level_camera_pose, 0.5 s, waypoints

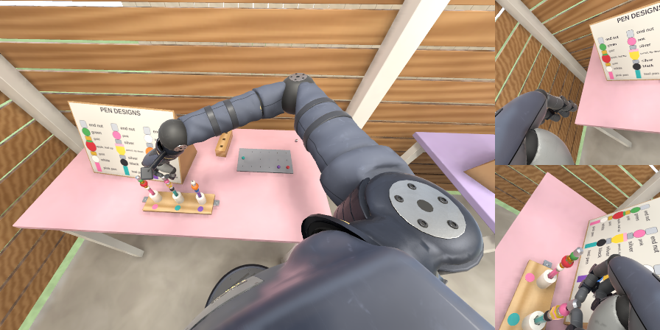R -272 455 307, 0 100 0, -96 0 27, 2, tips 18 34 106, 19 57 108, 7 45 63, -10 42 56, -22 42 51. L -514 180 53, 0 100 0, 56 0 -83, 96, tips 15 12 123, 21 -106 124, 4 -106 125, -13 -107 122, -28 -104 102. Base. Head -34 52. Camera 621, 0 79 62, 100 0 0
R432614327500600500404500527002t500500500i500500500m500500500r500500500l500500500 L372545263500600500556500417096t500500500i500500500m500500500r500500500l500500500 B500500500 E500500

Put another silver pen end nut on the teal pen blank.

R432615327500600500404500527000t500504498i501495497
